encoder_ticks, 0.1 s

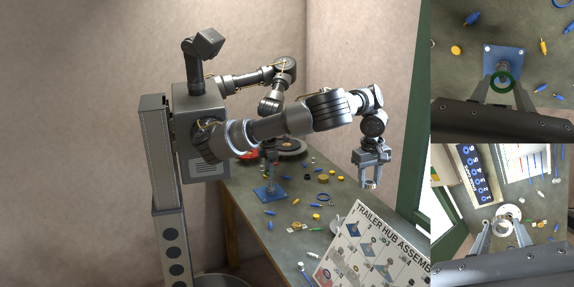R joints 119 35 -122 93 -75 23 47, 560 -320 262, 0 0 -100, -99 -13 0, 43. L joints 100 5 -114 135 -67 -9 38, 326 90 112, 0 0 -100, 5 -100 0, 45. Torso joints 746. Base. Camera -2 -1384 971, 7 90 -43, 99 -11 -9
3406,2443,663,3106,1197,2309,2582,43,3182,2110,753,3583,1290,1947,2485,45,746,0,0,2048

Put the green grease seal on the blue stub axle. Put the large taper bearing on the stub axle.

3406,2443,663,3105,1197,2310,2581,36,3170,2108,746,3576,1290,1936,2480,39,746,0,0,2048
